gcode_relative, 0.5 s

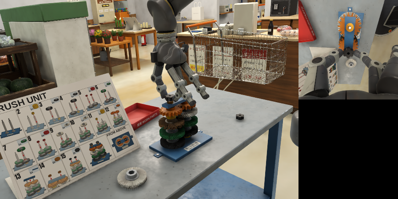R 480 325 1007, 0 0 -100, -98 -21 0, 30, tips 0 -28 176, 30 124 157, 0 26 178, -30 122 160. Base. Camera -225 771 1306, 83 -43 -35, -49 -87 -9

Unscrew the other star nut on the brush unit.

G91 G1 X-0.5 Y0.1 Z-0.6 A-0.1 B0.1 C0.0 S12.4
M100 (thumb) 0.0 22.2 -9.9
M100 (index) 0.0 -11.8 8.4
M100 (middle) 0.0 -30.5 -16.9
M100 (ring) 0.0 -12.8 10.3
